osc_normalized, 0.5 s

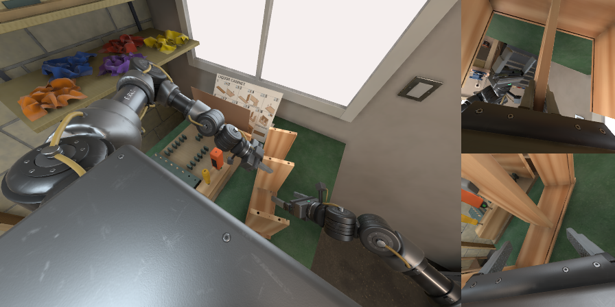R 412 -30 140, 27 68 -68, 72 -61 -32, 110. L 439 77 235, 23 -79 -57, 96 29 0, 15. Base. Head 34 55. Camera 110 40 761, 47 32 -82, 56 -83 0

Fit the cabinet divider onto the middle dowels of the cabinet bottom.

[0.000, 0.000, 0.000, 0.000, 0.000, 0.000, -0.99, -0.013, -0.004, -0.097, 0.009, -0.009, 0.000, 1.00, 0.000, 0.000, 0.000, 0.000, 0.000]
